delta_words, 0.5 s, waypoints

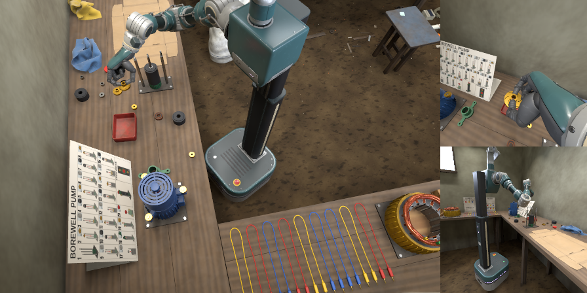R -330 913 681, 11 87 -49, -98 1 -22, 5, tips 18 33 106, 19 60 108, 7 45 62, -10 43 56, -22 42 51. Base. Camera 2036, 2 90 43, 100 -3 0

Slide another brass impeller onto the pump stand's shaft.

R near 1 close 5t501506498i501492496m500500500r500500500l500500500 B487432340
